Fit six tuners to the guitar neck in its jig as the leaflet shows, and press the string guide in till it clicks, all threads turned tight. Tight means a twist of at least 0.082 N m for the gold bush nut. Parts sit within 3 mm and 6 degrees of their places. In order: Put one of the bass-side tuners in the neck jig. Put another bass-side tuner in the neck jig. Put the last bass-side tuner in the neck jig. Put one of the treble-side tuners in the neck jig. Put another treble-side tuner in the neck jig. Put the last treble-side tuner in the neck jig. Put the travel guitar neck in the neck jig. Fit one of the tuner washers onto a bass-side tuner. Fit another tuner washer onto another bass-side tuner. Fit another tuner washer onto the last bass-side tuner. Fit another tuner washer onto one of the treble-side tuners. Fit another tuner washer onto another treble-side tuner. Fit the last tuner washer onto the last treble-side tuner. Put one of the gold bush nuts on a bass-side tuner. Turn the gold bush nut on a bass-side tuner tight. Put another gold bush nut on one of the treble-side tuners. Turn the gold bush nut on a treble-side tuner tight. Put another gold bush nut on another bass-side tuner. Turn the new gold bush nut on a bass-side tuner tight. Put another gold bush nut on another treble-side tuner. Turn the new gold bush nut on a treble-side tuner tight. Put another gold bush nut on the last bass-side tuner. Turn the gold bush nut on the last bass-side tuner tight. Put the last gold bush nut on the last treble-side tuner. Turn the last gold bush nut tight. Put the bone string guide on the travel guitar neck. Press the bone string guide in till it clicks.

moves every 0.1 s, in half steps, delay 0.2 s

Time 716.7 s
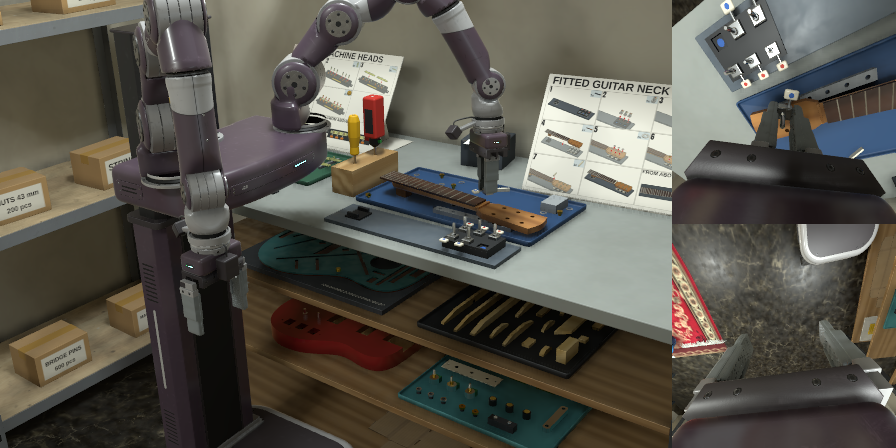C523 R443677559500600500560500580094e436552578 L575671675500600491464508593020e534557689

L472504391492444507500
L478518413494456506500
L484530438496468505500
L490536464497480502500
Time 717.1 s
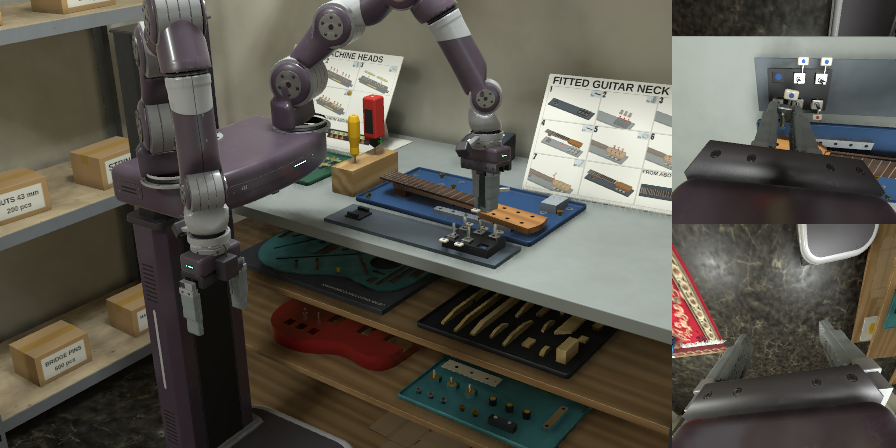C523 R443677559500600500560500580094e436552578 L569673653500599489430508571020e532559677

L495536484497490499500
L497534495
L497528499
L498516501
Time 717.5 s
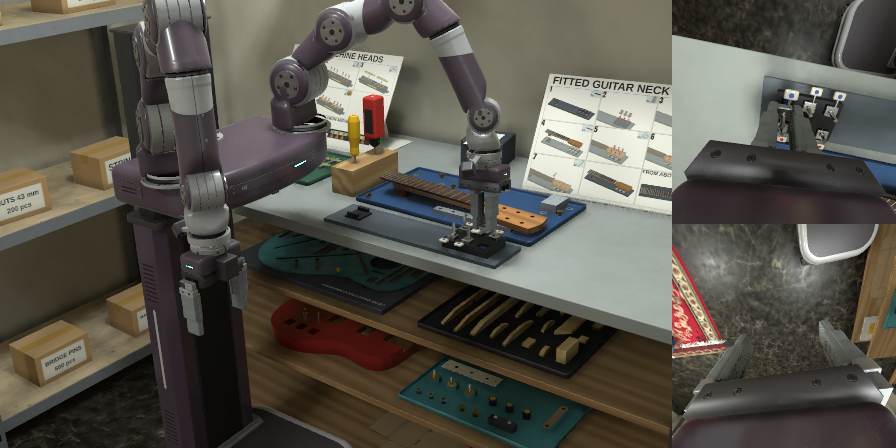C523 R443677559500600500560500580094e436552578 L568681647500599487424508564020e534565672

hold
hold
hold
hold
hold
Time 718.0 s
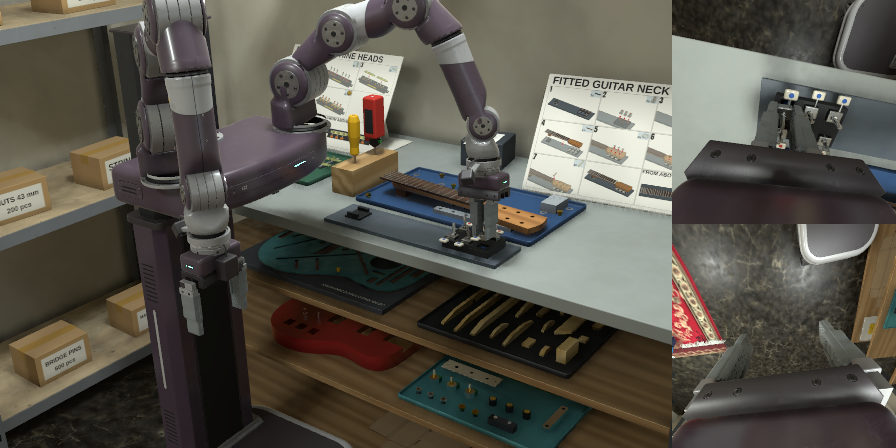C523 R443677559500600500560500580094e436552578 L568683648500599487424508564020e535566672

L499498503
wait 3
L498510501
L496518500
L495518499
L497512499500500500500
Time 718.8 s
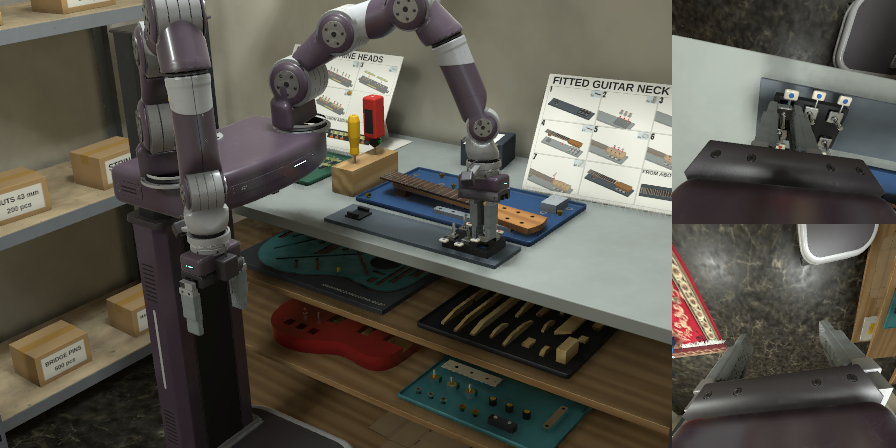C523 R443677559500600500560500580094e436552578 L568685648500599487424508564020e536568671

L499506505
L498502508
L497502507504500500500
L498502504510500501500
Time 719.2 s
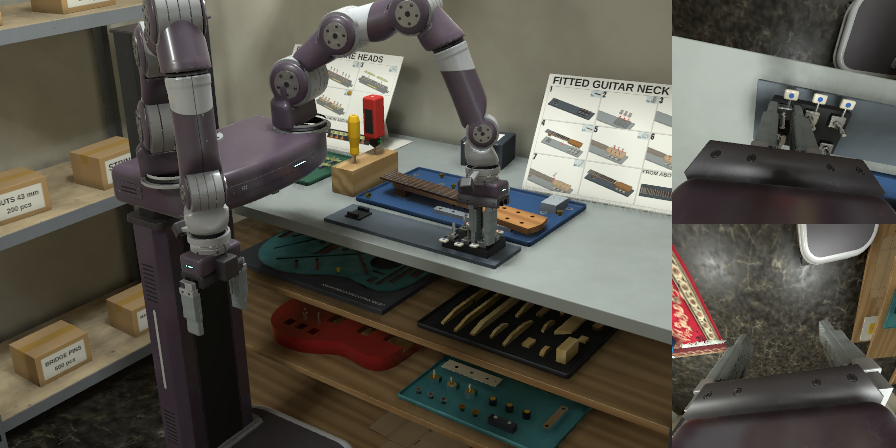C523 R443677559500600500560500580094e436552578 L567687648500599487424508564020e536569671

L498502501515500502500
L498502501517500501500
hold
L498498501
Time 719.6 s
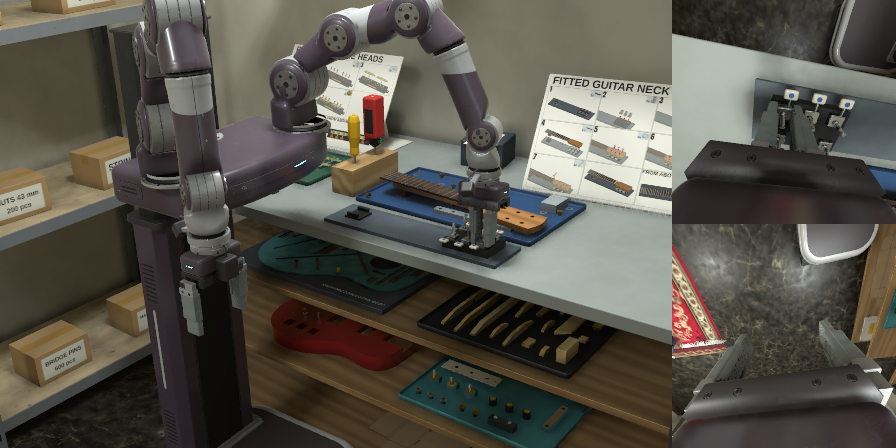C523 R443677559500600500560500580094e436552578 L567688648499600497424501564020e536571668

hold
hold
L498498501501500502510
L498500501501500502506
hold
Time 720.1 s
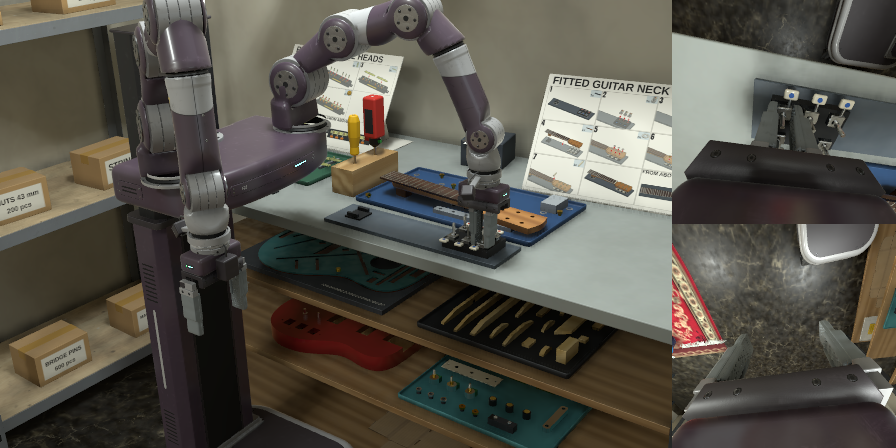C523 R443677559500600500560500580094e436552578 L567688648499600498424500564024e536571667

L501496502
L501474502
L499454503
L498450501
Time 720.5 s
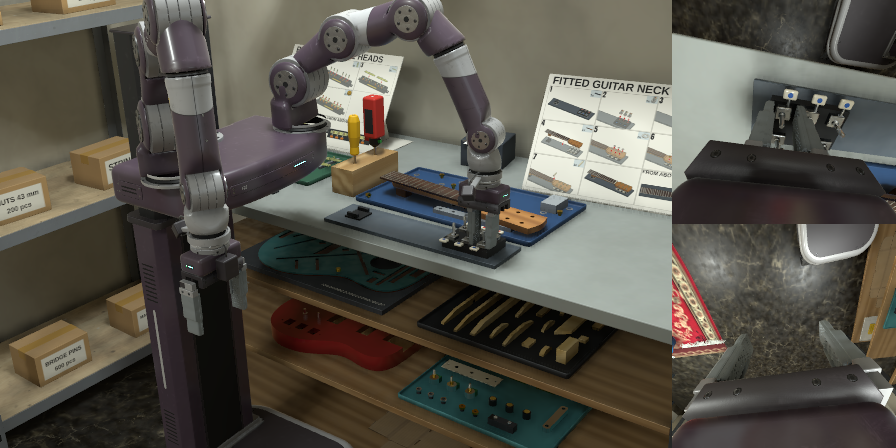C523 R443677559500600500560500580094e436552578 L567687648498600499424499564026e535570668

L498460501
L498478501
hold
hold
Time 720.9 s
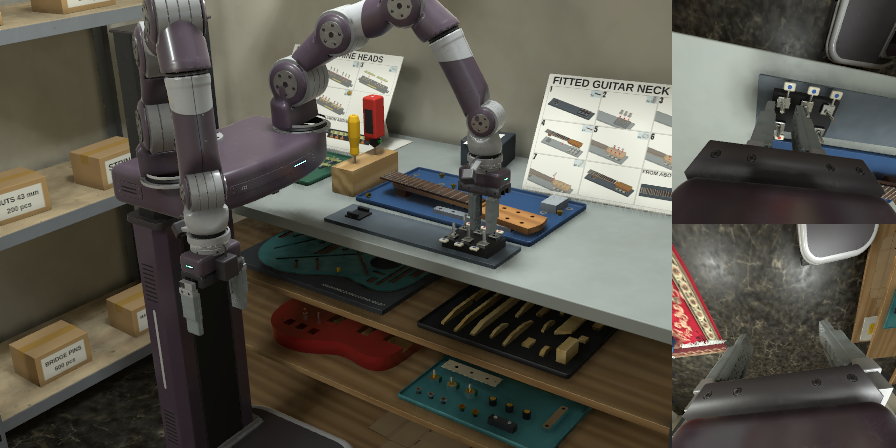C523 R443677559500600500560500580094e436552578 L567678648499600499424500565026e532564669

L499484529502482499536
L497472562502460499500
L496474595501436502500
L496484619503420501500
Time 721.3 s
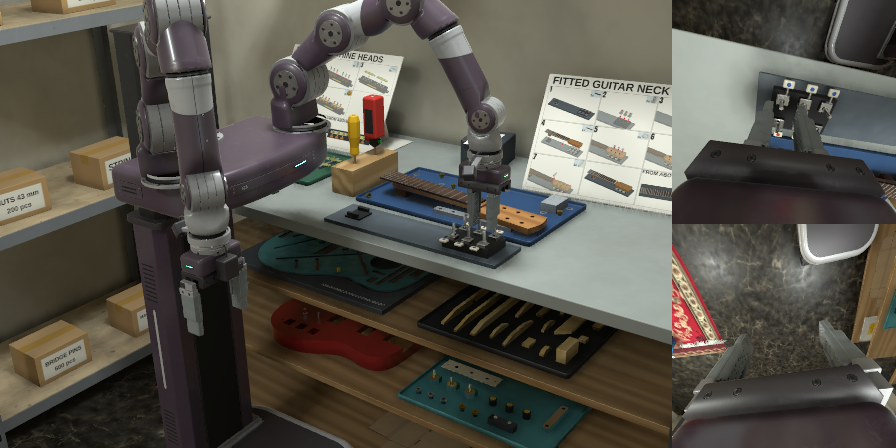C523 R443677559500600500560500580094e436552578 L567676652499600499418500557060e532561673

L494492631503410501500
L495496636504408500500
L495498636505408501500
L494500631505410501500
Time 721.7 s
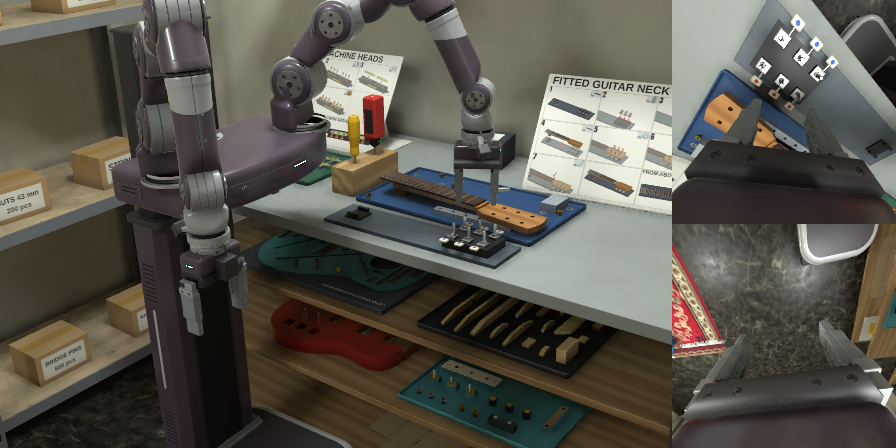C523 R443677559500600500560500580094e436552578 L567673677499600499400499500062e532556689

L494512615504420500500
L493522595504436500500
L496524568504454500500
L498522543504470500500
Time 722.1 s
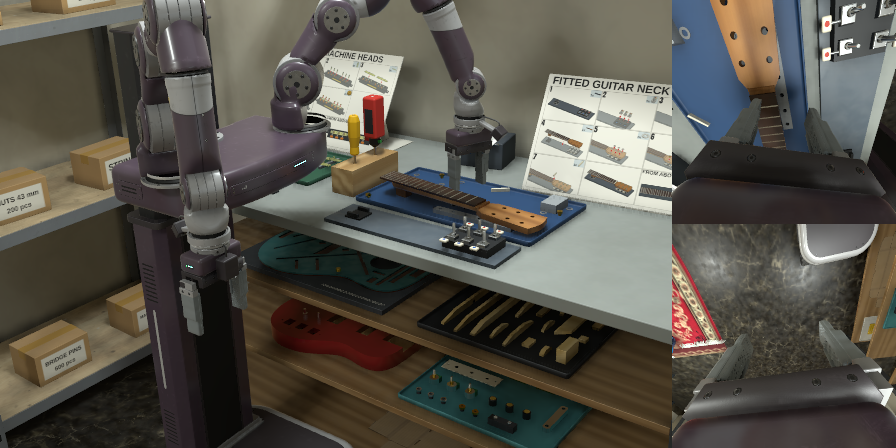C523 R443677559500600500560500580094e436552578 L566675702498600500419499442062e534556703

L499512522
L497504507502496499500
hold
hold
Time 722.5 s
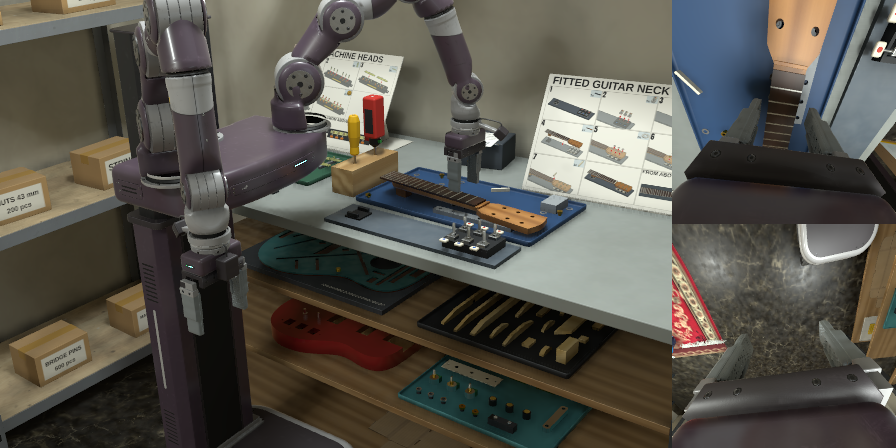C523 R443677559500600500560500580094e436552578 L566678710498600502431500428062e536559707

L497520502
L495540503
L495542503
L497532502
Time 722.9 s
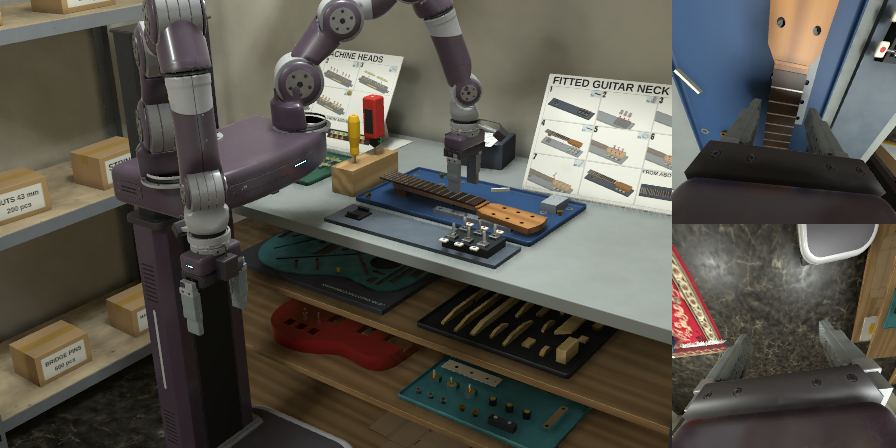C523 R443677559500600500560500580094e436552578 L566682710498600502431500428062e538562707

L497524502
L498520501
L498512501
hold
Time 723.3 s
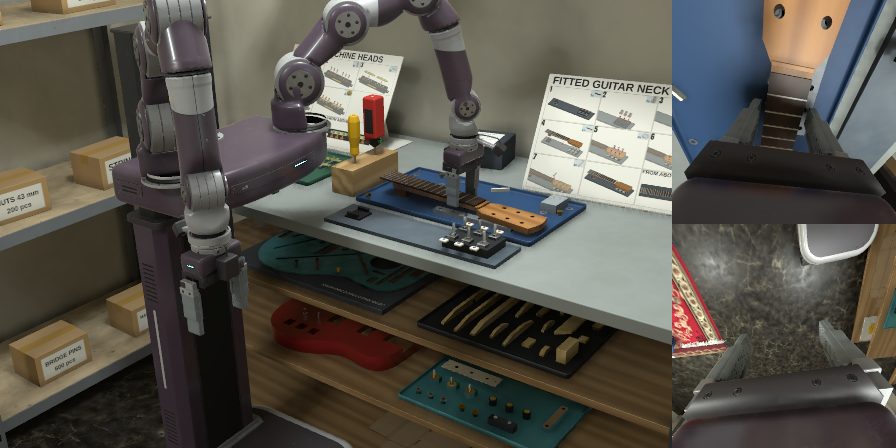C523 R443677559500600500560500580094e436552578 L565689711498600502431500428062e541567707

hold
L497498499500498500470
hold
hold
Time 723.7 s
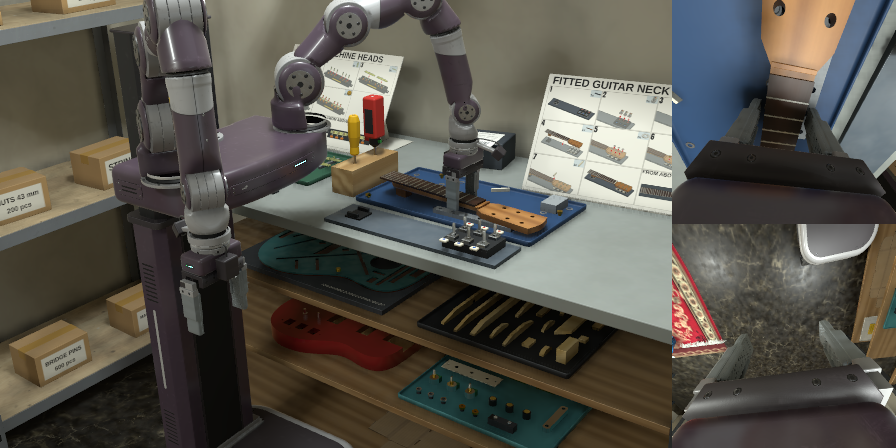C523 R443677559500600500560500580094e436552578 L565690711498600502431500427062e541567707

hold
hold
hold
L501470497
L501442490
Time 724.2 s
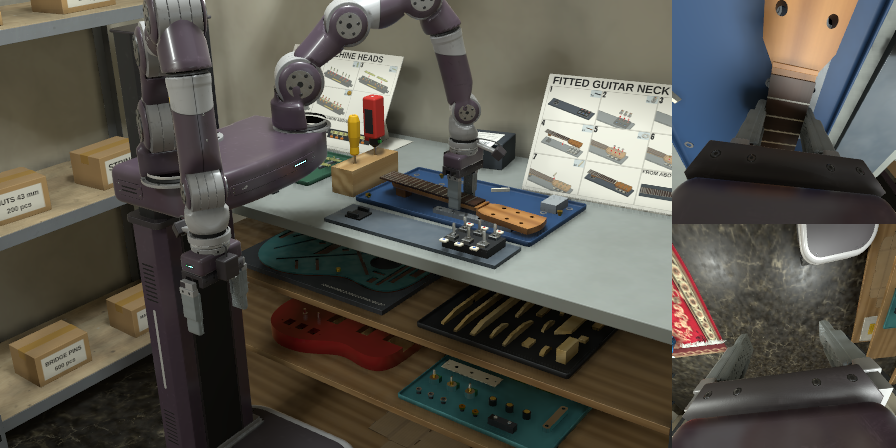C523 R443677559500600500560500580094e436552578 L565690710498600502432500427048e541567707

L502416473500498500500
L503404454500496500500
L508416435499496498500
L513442420497494499500
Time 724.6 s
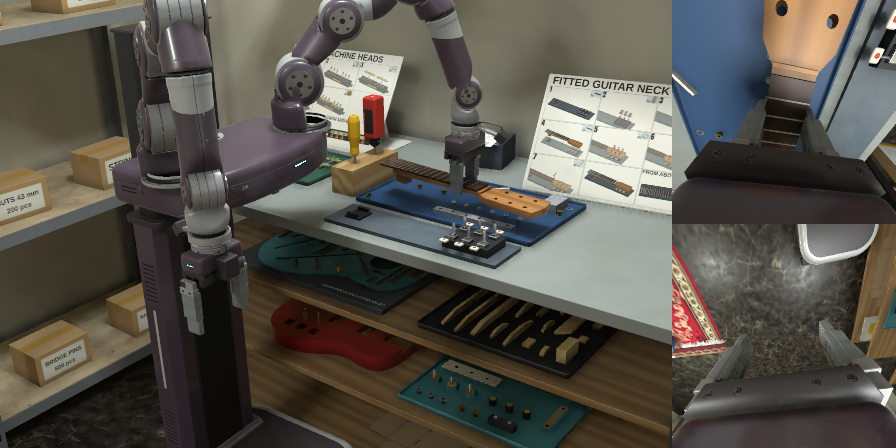C523 R443677559500600500560500580094e436552578 L566674705498600502433501426048e533556703

L513470416497492499500
L513488420496494498500
L508496439496496498500
L503496459
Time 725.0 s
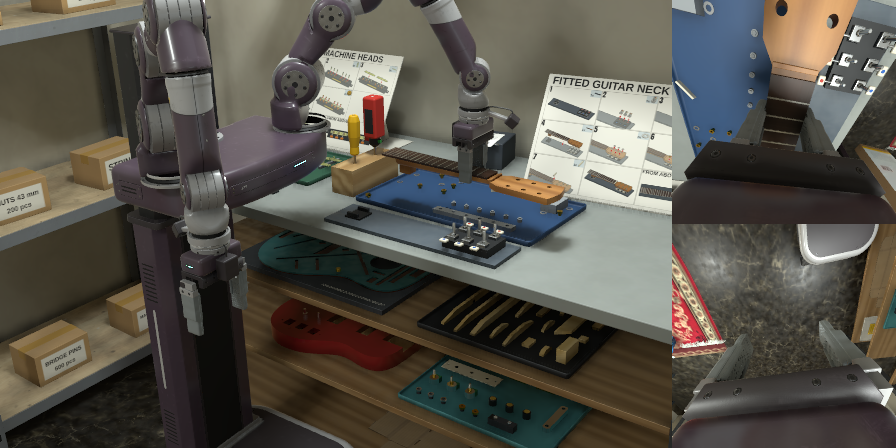C523 R443677559500600500560500580094e436552578 L569667688499600502437501422048e530552693

L501496478
hold
hold
hold
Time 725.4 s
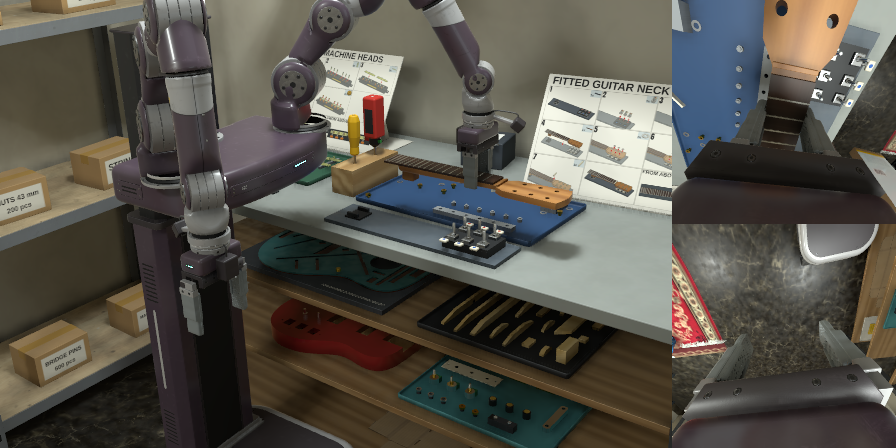C523 R443677559500600500560500580094e436552578 L570667682500600500438500422048e530553690

B496498499
B485493497
L494494501500498500500 B470487494
B460483492
B458482492
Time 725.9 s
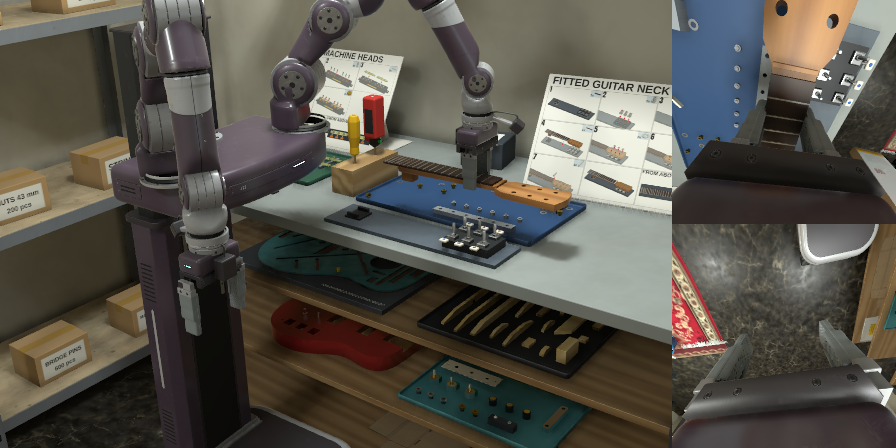C523 R439677560499600500561501579094e428552580 L567668682499600500437500422048e523552691

B464484493
L508502498 B476490495
hold
hold
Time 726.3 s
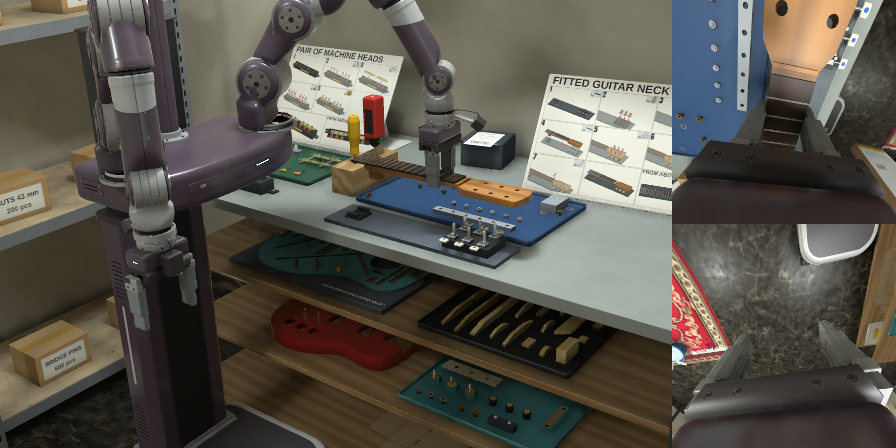C523 R416677565501600499563500578094e410552584 L546666684500600500436500423048e508553693

hold
hold
hold
hold
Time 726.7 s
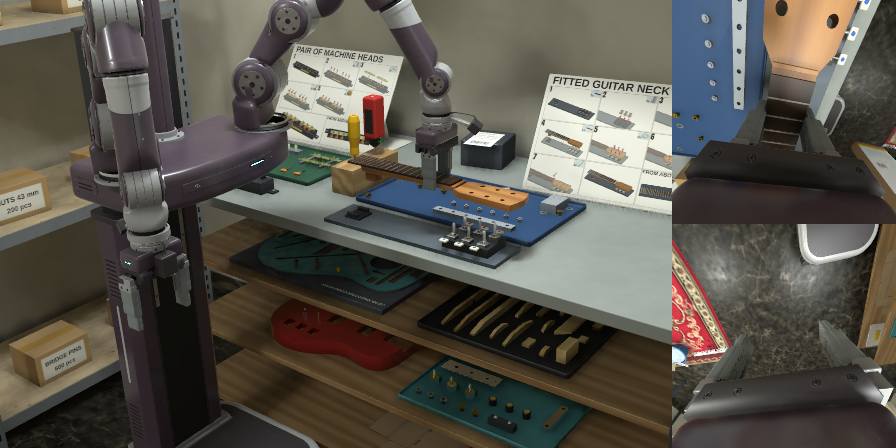C523 R418677565500600500563500578094e410552584 L548667684499600501436500423048e508553693

hold
hold
hold
hold
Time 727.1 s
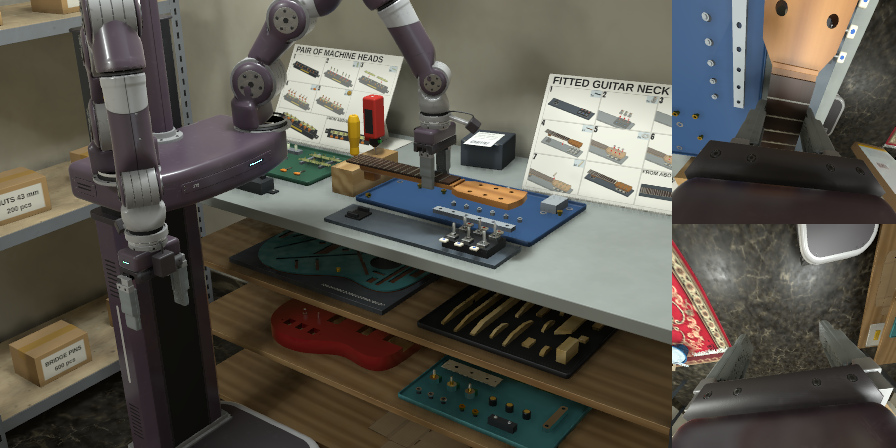C523 R417677565500600500563500578094e410552584 L547667684500600500436500423048e508553693

L497514502
L495532503498500501500
L497536502
L500530500
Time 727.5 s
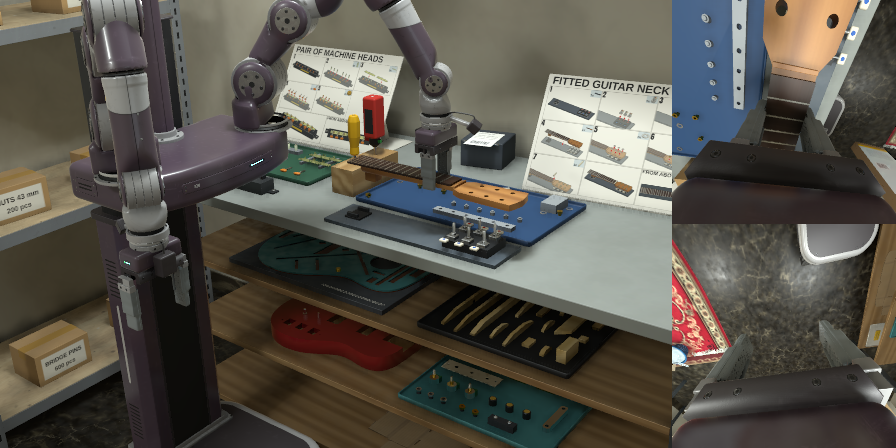C523 R417677565500600500563500578094e410552584 L547670684499600500436500423048e510555693

L498516501
hold
hold
hold
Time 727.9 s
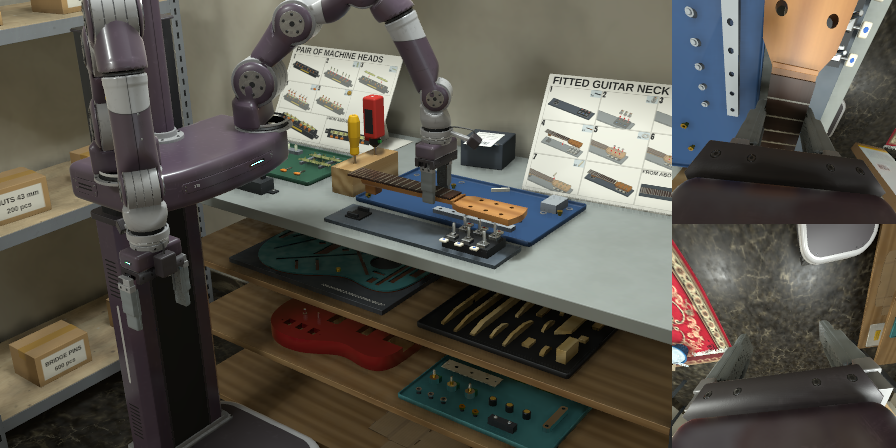C523 R417677565500600500563500578094e410552584 L547675684499600500436499423048e512558693

hold
hold
L482502492
L465506484
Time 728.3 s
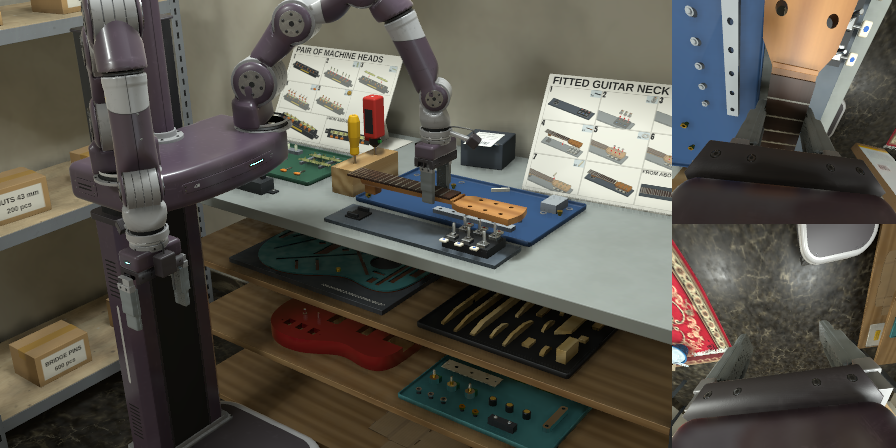C523 R417677565500600500563500578094e410552584 L547675684499600500436499423048e512558693

L459506482
L462504483500498500500
L471508490500498500500
L485512495
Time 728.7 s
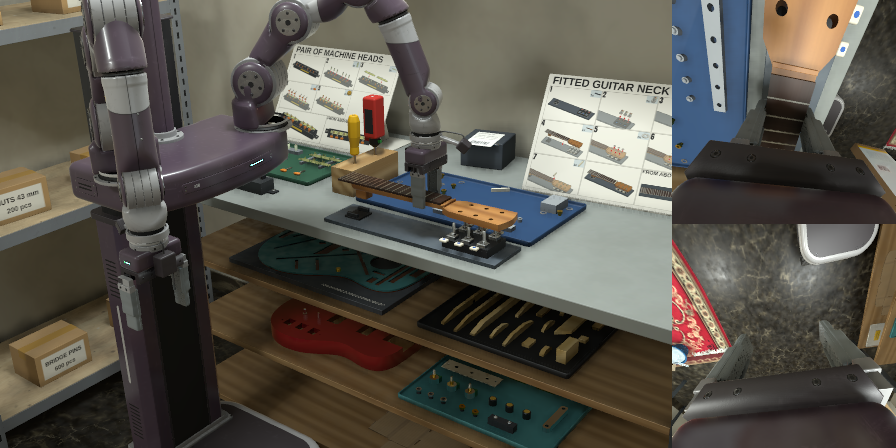C523 R417677565500600500563500578094e410552584 L539677681499600500437500423048e510557690

L495514499
L498516501
L498516501
L498514501
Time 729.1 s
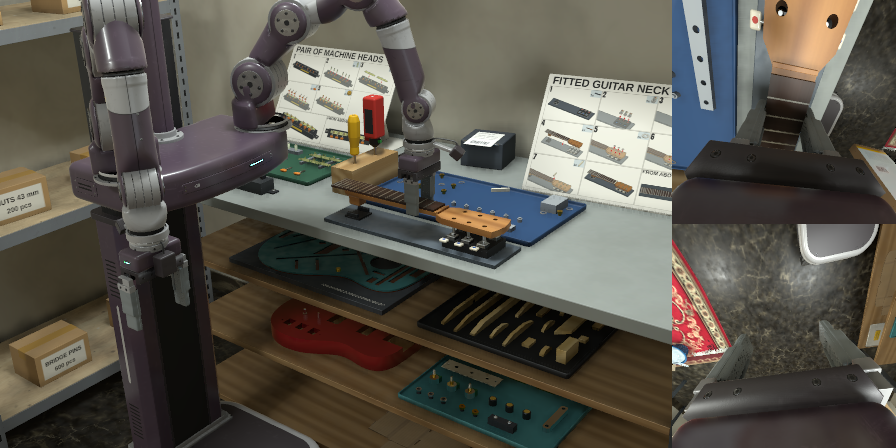C523 R417677565500600500563500578094e410552584 L538681680499600500437500423048e511559689

L498506501
hold
hold
L499502503
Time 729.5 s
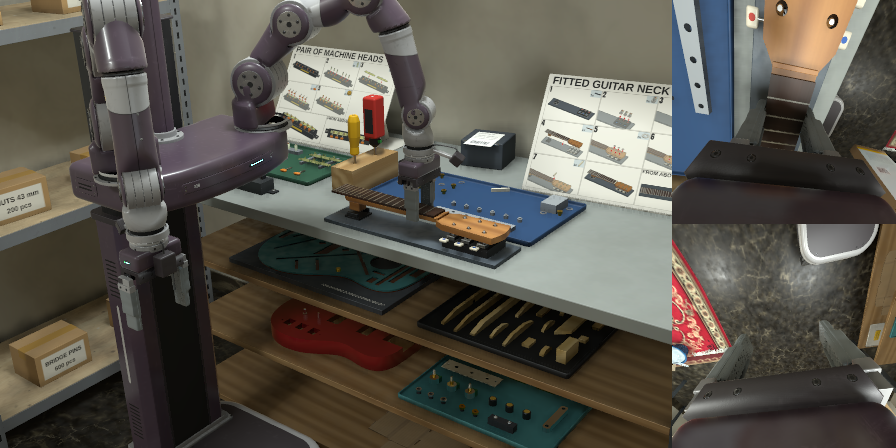C523 R417677565500600500563500578094e410552584 L538683680499600500437500423048e512561688

L500506504
L499508503497500499500
L498508501
L498504501500500500500
hold
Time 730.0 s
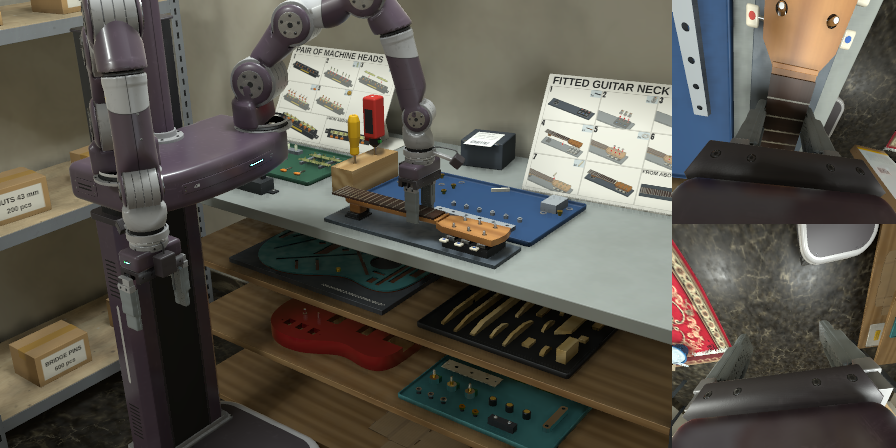C523 R417677565500600500563500578094e410552584 L538685680500600499437499423048e513563689

hold
hold
hold
L498498501500500500510
hold
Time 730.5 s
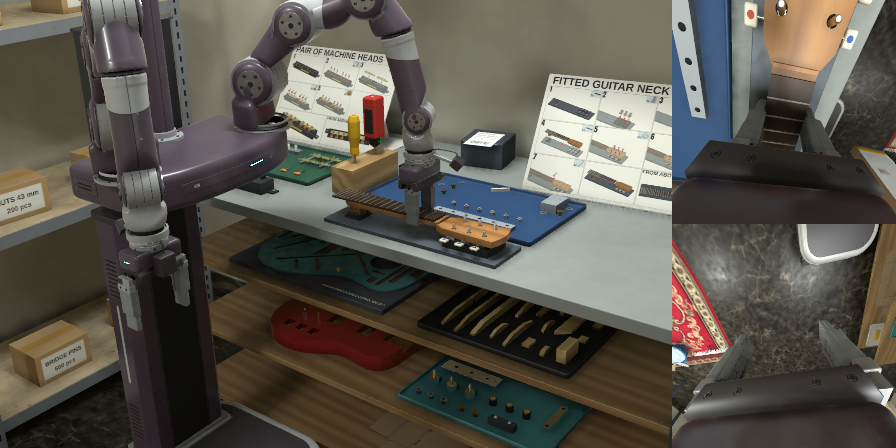C523 R417677565500600500563500578094e410552584 L538686680500600499437499423048e514563688

hold
hold
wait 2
L498494501
L498474501
